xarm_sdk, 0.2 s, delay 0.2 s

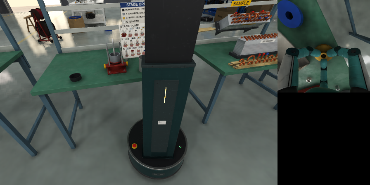R 621 -156 785, 0 0 -100, -72 -69 0, 19, tips 0 -18 135, 15 9 135, -15 8 135. Base. Camera -720 102 1328, 79 5 -62, 3 -100 -3
arm.set_servo_cartesian([621.4, -155.8, 784.8, 179.8, -0.2, -46.3])
arm.set_gripper_position(107)
arm.move_thumb(0.0, -18.1, 135.2)
arm.move_index(15.4, 8.9, 135.4)
arm.move_middle(-14.6, 8.5, 135.2)
base.move(0.0, 0.0, 0.0)

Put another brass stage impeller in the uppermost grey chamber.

arm.set_servo_cartesian([621.4, -155.8, 802.1, 179.9, -0.2, -46.3])
arm.set_gripper_position(20)
arm.move_thumb(0.0, -11.8, 131.6)
arm.move_index(5.4, 2.9, 129.3)
arm.move_middle(-5.6, 3.4, 129.2)
base.move(0.1, 0.0, 0.0)
